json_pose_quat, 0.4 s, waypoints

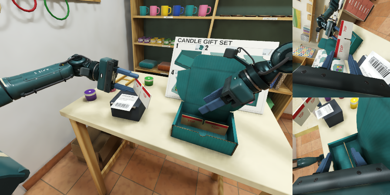R 503 12 126, 5 63 -77, 99 -12 -3, 60. L 478 255 160, 19 -96 -22, -19 18 -96, 43. Base. Head 25 32. Camera 111 37 368, 77 35 -53, 42 -91 0
{"right": {"position": [0.503, 0.012, 0.126], "rotation": [0.233, -0.707, -0.622, -0.244], "gripper": 0.060}, "left": {"position": [0.478, 0.255, 0.160], "rotation": [0.013, -0.136, 0.769, -0.625], "gripper": 0.043}, "base": [0.000, 0.000, 0.000], "head": [0.430, 0.562]}

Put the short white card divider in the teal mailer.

{"right": {"position": [0.434, 0.099, 0.210], "rotation": [0.247, -0.829, -0.427, -0.264]}, "left": {"position": [0.478, 0.255, 0.159], "gripper": 0.033}}
